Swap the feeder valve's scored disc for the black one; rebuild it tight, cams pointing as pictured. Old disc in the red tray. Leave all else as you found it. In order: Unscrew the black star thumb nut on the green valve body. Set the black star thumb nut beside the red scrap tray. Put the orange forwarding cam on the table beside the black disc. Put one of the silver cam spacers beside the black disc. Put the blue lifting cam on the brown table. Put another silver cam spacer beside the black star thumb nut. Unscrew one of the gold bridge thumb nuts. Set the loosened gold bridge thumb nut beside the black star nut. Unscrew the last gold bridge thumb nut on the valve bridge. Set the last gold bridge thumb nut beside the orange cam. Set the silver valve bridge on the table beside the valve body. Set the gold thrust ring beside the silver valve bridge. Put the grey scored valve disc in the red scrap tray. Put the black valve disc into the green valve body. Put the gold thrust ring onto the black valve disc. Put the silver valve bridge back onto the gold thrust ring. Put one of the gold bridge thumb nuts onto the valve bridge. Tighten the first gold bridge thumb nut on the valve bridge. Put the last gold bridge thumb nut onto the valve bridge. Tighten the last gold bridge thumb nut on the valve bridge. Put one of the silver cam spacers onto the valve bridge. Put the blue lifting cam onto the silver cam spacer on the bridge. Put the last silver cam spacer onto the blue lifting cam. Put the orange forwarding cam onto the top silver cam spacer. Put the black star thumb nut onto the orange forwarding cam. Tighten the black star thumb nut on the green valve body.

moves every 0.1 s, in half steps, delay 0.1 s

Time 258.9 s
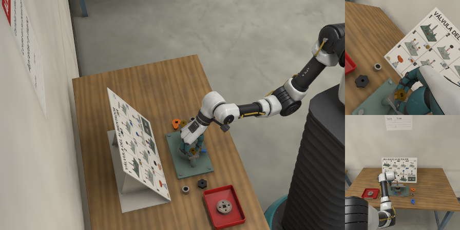C548 R505858531500600499405500467018t514531624i524564625m506564625r490540558l479540553e601833562

R500494500502618500500r500501499l500501499
R502494500502618500500
R502494500504620499500
R502494500502620500500r500501499l500501499
R502494500502622500500
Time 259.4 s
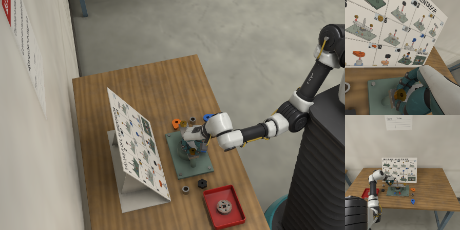C548 R505858531500600500423500563018t514531624i524564625m506564624r490542557l478541551e596826541

R502494502500610500500
R502494502500596500500
R504494501500568500500
R504494501502534500500
hold
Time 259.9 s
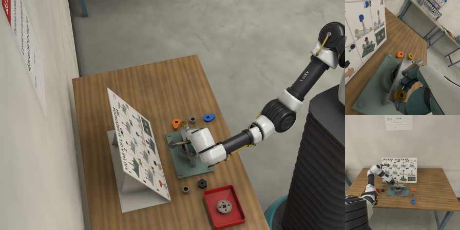C548 R505858531500600500491500600018t514531624i524563625m506564624r490542556l478542551e582813534

hold
Rt504526490i498487496r500501500
R504494501498498500500t502513496i499494498m500494498
R504496501498492500500t499500500i500501500m500501500r500499500
R504496501500466500500t499498500i500502500m500503500r500499500
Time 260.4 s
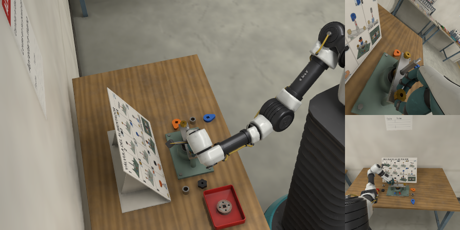C548 R505858531500600500492500600019t515530624i524564625m506564625r490543556l478542551e583813534

R504496499500434500500t499496500i500504500m500505500
R504498499500406500500t500492499i500508500m500508500r500499502l500499502
R504498499500390500500t500492500i499506501m500505501r500499503l500499503
R504498499500380500500i499504500r500499508l501498506
R502496500500380500500t500499500l501499503
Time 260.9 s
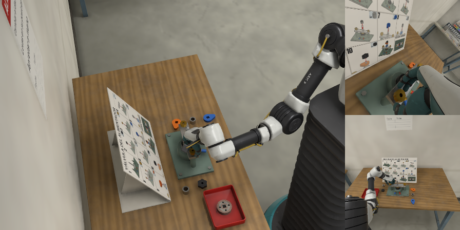C548 R505858531501600500431500572036t514521624i524572625m506572625r490541558l478541553e598827543

R502496500500380502500l501497504
R502496500500380502500t501501500r500500502l501499503
R502498498498382502500r500500502
R502496498498382500500
R502496498498384500500l500500501
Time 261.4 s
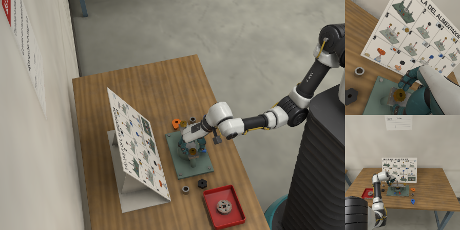C548 R505858531500600501402500479036t515521624i523572625m506572626r490540565l479539558e600833563

R502494498498384500500
R504496497498384498500l500500501
R504496497498382498500
R502496498498382498500
R502494498498380498500
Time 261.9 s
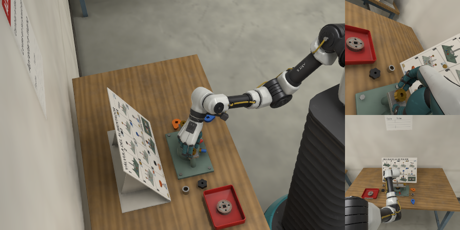C548 R505859531500600501465501406036t515521624i523572625m506572626r490540566l479539559e584823576

R502494498498390498500
R504492497498406498500t500503501i500498501m500496500
R504494497498440498500t500511501i500489501m500488500
R504494499500472500500t500512500i500489500m500489500
R504496501500494500500t500507499i500496499m500496499
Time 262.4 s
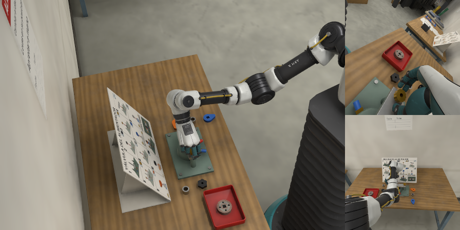C548 R505858531500600500539500408024t515526625i524566626m506565626r490540566l479539560e570811566

R504494499500502500500t501516494i499494497m500493496r500500498l500500498
R504496499500528500500t503527490i498489496m499488494r500500497
R504496497500558500500t503530488i498487495m499485493l501500497
R504494499500588500500t502523492i499490497m499487495r500500497l501501497
R504494497500608500500t502520493i499491497m500488495r500500497
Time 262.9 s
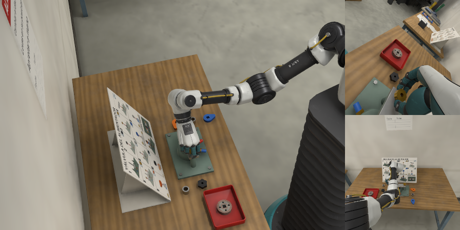C548 R505858531500600500515500401018t515530624i523563625m506563625r490540563l479539557e577818573

R504494497500616502500l500500498
R504494497498618502500t502523492i498490497m500487494r500500497l500500498
R502494498498618502500t503526490i498489496m499485493l500500498
R502494498500618502500t503529489i498487496m499484493r500500497l500501498
R502494498502616502500l500501498
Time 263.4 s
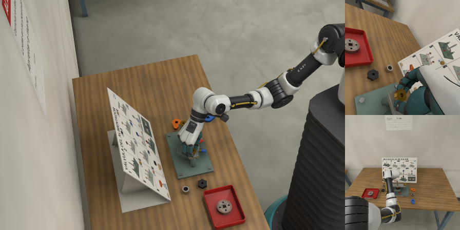C548 R505859531500600500425500433018t515530624i524563625m506564625r491540559l479540553e596831571

R502494498502614500500r499501498
R502494500502614500500l500501499
R502494500502618500500
R502494500502620500500t503528489r500501499l500501499
R502494500502620500500
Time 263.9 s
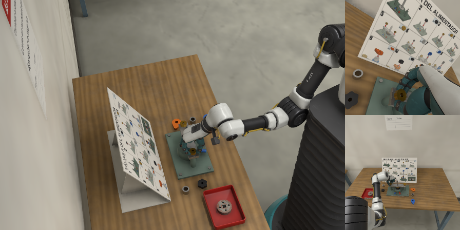C548 R505859531501600499404501527018t515530624i524563625m506564625r490541557l478541552e601830548

R502494500502618500500t503524491i498489497m500486494r500501499
R502494500502620500500t503527489i498488496m500485493r500502499
R502494500502610500500
R502494500502598500500t503527490i498489496
R504492501502568500500t503526490
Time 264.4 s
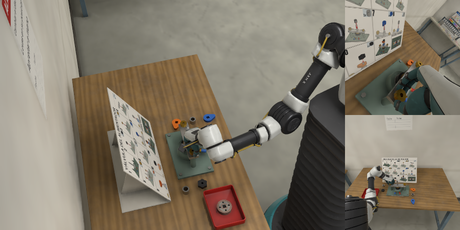C548 R505859531500600500470500595018t515530624i524562625m507564625r490543556l478542551e586816535

R504492501500534500500
Rt502522492i498492497m499488494
Rt502524491i498491497m499487494
Rt502525490i498490496m499486493
Rt502519494i499493498m499490496
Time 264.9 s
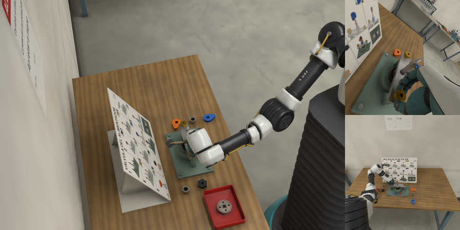C548 R505858531501600500492500600018t516530624i524563625m507563625r490543556l478542551e582813534

R504494499t500505499i500498500m500497499
R504494499500492500500t500499500i500501500m500501500
R504496499500464500500t500497500i500503500m500504500
R502496500500432500500t500495500i500506500m500505500
R504496499500404500500t499492500i500510500m500509500r500499502l500499501
R504498499500388502500i500506500m499506500r500498506l501498505
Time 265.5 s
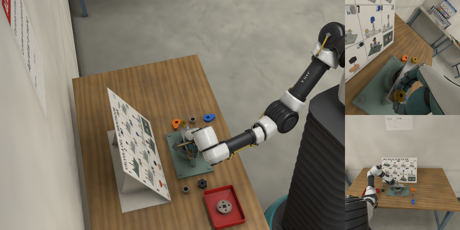C548 R505858531501600500454501589031t516524625i524569625m507569626r490543556l478542551e591821538

R504498499500382502500t499497500m499503500r500498504l500498504
R502498500500382502500r500498506l501498506
R500496500500380502500t500501500r500499505
R502498500500380500500r500499505l501500504
R502496498500382500500r500500502l500500502
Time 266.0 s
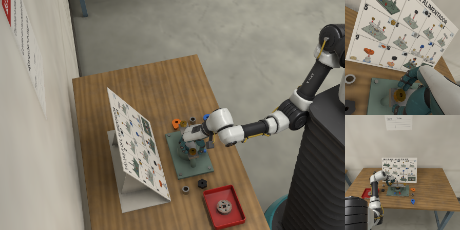C548 R505858531500600501400500507037t515521625i524572625m506572625r490540565l479539558e602832554

R502496498498382500500r500500501
R502496498498384500500r500500501
R502496498498384498500
R502496498498384498500
R502496500498382498500
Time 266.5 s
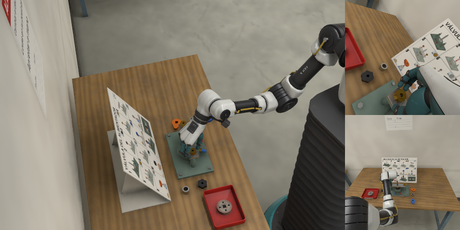C548 R505858531499600502441501419036t515521625i524572625m506572625r490540566l479539559e591828575

R502496500498382498500
R502494498498382498500
R502494498498392498500
R504494497498412498500t500507500i500495500m500494500
R504494499500446498500t500512500i500488500m500488500
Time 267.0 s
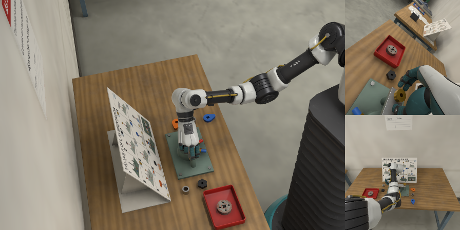C548 R505859531499600500530500404034t515522625i524571625m506571626r490540566l479539559e572813568

Rt500506500i500494501m500494500
Rt501509498i499496499m500496498r500500499l500500499
R504496499500506500500t502518493i498494497m500495496r500500497l501501498
R504496499500532500500t503529488i498488495m500489494l501500497
R504496497500564500500t504528489i498487496m499488495r500500497l501501497
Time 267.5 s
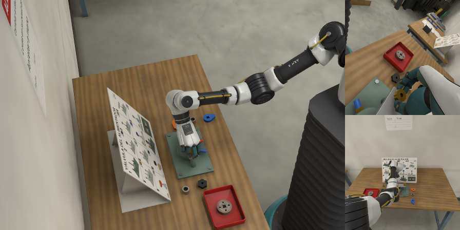C548 R505859531500600500531500405018t514531624i524565625m506564624r490540564l479539557e572813568

R504494497500592500500t504528489i498486495m499487495r500500497
R504494497500608500500r500500497l500500498
R504494497500618502500r500500497l500500498
R504494497500620502500r500500497l500500498
R504494497498618502500
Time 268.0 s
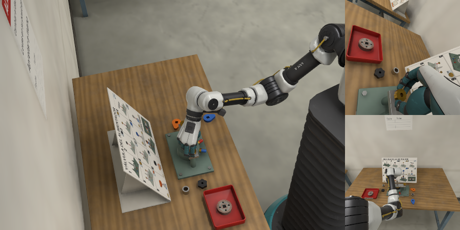C548 R505859531501600501444501417018t514531624i524564625m506563624r490540560l479540554e590827575

R502494498500614502500r500501497l500501498
R502494498500614502500
R502494498502614502500
R502494498502616502500m500488495r499501499l500501499
R502494498502618500500
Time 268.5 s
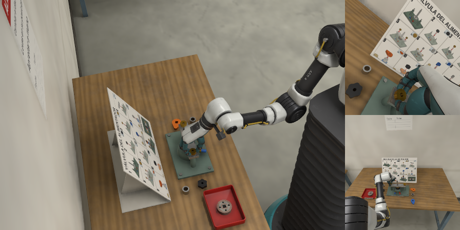C548 R505859531500600499400500502018t514531624i524564625m506563624r490541557l478541552e602833556

R502494498502618500500
R502494500502620500500r500502499
R502494500502622500500
R502494500502622500500
R502494500502610500500
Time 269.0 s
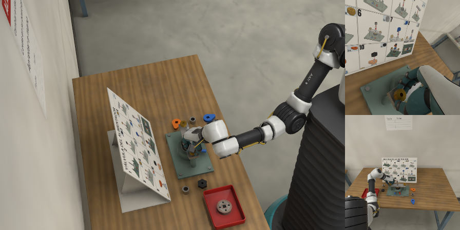C548 R505859531500600499449501586018t514531624i524564625m506563624r490543556l478542551e592822539

R502494500502592500500
R502492502502562500500
hold
hold
hold
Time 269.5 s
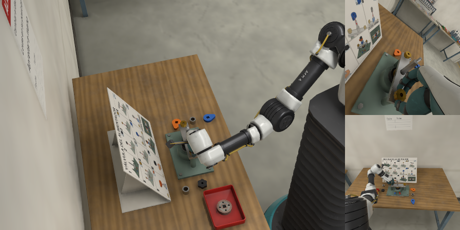C548 R505859531500600500492500600018t514531624i524564625m506563624r490543556l478542551e582813534

R502494502t503517495i499492498m500493498
R502494502500494500500t500503500i500499500m500499500
R502496502500468500500t500498500i500502500m500502500
R502496500500436500500t500497500i500504500m500504500
R504496499500406500500t500493499i500508500m500508500r500499501l500499501
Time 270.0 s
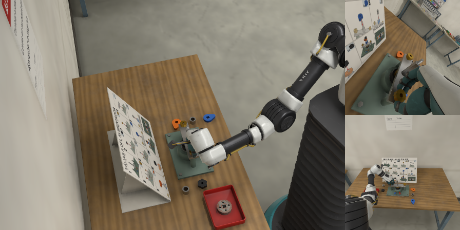C548 R505858531501600500472500596023t515527624i524566625m506565624r490543556l478542551e587817536

R504496499500390500500t500492499i500507500m500509500r500499502l500499504
R504498499500382500500t500494500i500503500m500505500r500498506l500499503
R502498500500382502500t500498500r500499504l501499505
R502498500500382502500i500500501m500500501r500499507l501499504
R502496500500382502500r500499505l501499504
